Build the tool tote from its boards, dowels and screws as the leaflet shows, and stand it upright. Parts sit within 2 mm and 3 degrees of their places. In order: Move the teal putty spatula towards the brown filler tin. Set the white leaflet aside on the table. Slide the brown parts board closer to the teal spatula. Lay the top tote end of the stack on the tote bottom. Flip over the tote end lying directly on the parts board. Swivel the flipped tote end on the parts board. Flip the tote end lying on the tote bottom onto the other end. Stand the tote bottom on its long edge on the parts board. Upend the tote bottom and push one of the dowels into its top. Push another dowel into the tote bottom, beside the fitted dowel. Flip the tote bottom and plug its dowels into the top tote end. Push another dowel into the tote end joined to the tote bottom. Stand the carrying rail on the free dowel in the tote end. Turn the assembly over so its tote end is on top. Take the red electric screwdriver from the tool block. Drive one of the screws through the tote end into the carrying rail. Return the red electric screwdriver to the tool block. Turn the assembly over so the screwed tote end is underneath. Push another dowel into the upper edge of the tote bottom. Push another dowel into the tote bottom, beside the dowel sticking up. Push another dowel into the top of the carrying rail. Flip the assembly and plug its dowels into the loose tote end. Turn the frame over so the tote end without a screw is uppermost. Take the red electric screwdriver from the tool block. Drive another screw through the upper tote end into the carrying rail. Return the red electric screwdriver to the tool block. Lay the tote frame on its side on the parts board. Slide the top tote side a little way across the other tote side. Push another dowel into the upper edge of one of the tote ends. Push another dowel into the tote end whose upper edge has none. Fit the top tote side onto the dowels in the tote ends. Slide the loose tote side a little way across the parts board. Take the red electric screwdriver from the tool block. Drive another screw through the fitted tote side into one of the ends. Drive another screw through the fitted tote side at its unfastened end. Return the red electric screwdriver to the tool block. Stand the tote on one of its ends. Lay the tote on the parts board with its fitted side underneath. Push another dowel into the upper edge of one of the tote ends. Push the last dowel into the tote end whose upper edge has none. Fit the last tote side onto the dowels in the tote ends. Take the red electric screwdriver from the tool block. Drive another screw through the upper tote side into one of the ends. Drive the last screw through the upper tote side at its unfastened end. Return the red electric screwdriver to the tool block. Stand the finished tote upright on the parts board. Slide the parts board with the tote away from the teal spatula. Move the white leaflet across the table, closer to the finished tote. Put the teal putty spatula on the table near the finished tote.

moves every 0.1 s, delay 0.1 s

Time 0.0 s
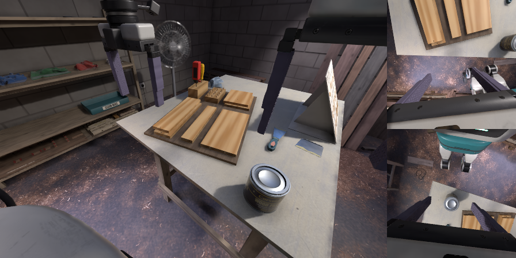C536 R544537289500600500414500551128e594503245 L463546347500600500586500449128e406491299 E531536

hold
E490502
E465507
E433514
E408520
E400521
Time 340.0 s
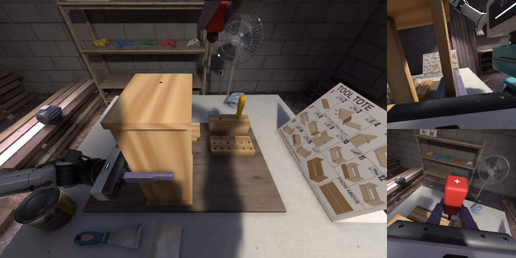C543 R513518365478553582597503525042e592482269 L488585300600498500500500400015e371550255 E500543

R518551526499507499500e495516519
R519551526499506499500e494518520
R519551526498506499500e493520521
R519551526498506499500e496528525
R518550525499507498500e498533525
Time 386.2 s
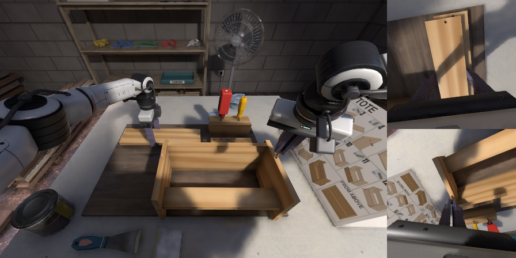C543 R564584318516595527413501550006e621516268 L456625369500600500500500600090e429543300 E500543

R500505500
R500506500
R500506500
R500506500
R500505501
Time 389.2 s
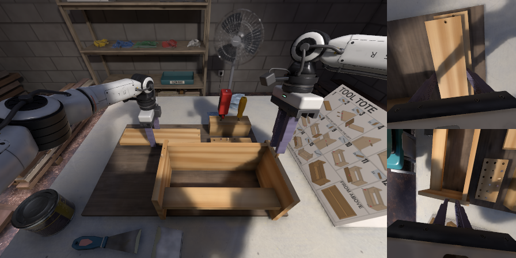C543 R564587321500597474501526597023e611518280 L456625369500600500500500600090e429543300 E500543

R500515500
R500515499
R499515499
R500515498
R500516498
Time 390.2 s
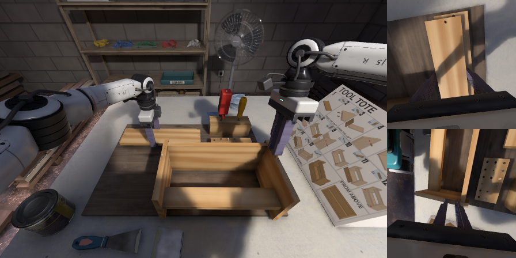C543 R564590322500597474501526596023e611519281 L456625369500600500500500600090e430543300 E500543

R501520497
R501519496
R501516497
R501511496
R501505496
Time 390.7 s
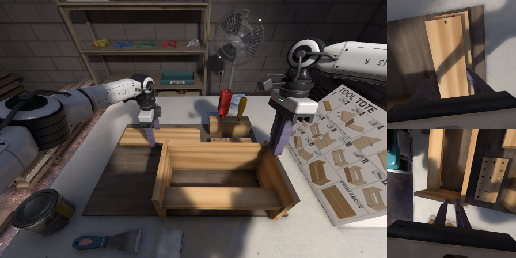C543 R564590322500597475501525597022e611519281 L456625369500600500500500600090e430543300 E500543

R501504496
hold
hold
R501502497
R501500497
R501495497
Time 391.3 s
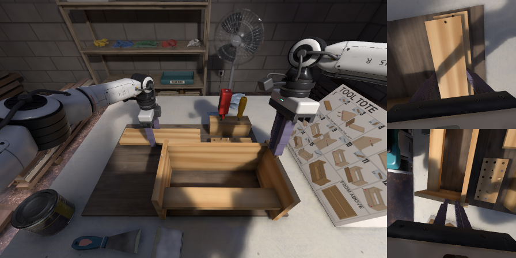C543 R563590321500597475501525597022e611519280 L456625369500600500500500600090e429543300 E500543

R501490499
R500484500500501500500
R501482500500503500500
R502484501499507499500e497490499
R503487501497513497540
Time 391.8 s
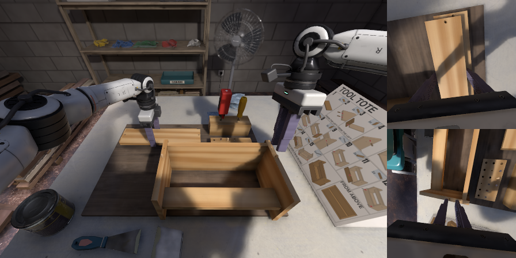C543 R564584320499597475503525597022e612517279 L456625369500600500500500600090e429543300 E500543

R504491501496519496540
R505495502495524496540
R505497503495526495540
R505498503495527494540 L500499500
R505498503495527495540 L500496500
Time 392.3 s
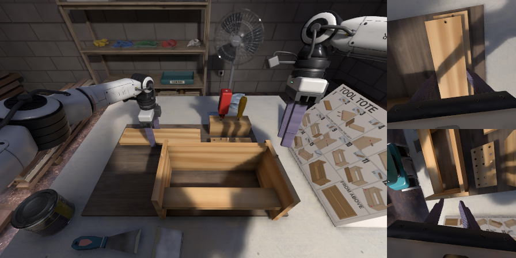C543 R566579322495595468540531586059e610514280 L456625369500600500500500600090e429543300 E500543

R506497502495527495538 L500491500
R506497502495527495500e500497499 L503482499501501500500e495486499
R505497503495527495500e500496499 L508474497e492480499
R505497504495527495500 L519465493503501500500
R505498504495527495500 L530459489505502500500
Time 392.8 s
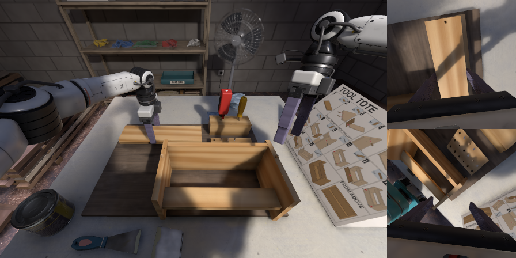C543 R569577323486592463580532550115e610514280 L457618368500600501500499600090e427538300 E500543

R505498503495527495500 L535456487506503499500
R505497503495527495500 L536455487505503499500
R505497504495527495500 L536455487505502500500
R506497504495527494500 L537456487505503500500
R505497504495527494500 L536460484505503499500
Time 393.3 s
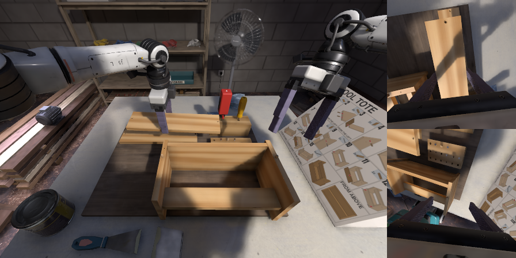C543 R572576325476590464597526499115e611514278 L476594362500599512505488599090e426523298 E500543

R505497505495527495500e503495494 L535464480503502499500
R505498505495527495500 L535472475
R506498505495527495500 L535479470499499500500
R506497505495527495500 L533489463496498500500e516487497
R505497504495527495500 L532496458493498499500
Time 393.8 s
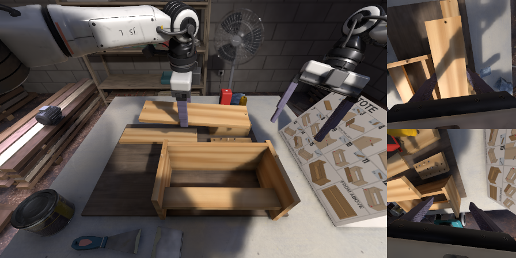C543 R575574328468590470584513448115e614512275 L495577349500599517507483598090e433512296 E500543

R504498504495525495500 L529504455492497499500
R505499504495523495500 L526509456491497500500
R504498504497518497500e506503495 L521512465492497500500
R503499502498511498500e505504496 L515513475494498499500
R501500501499505499500 L508515486497499499500
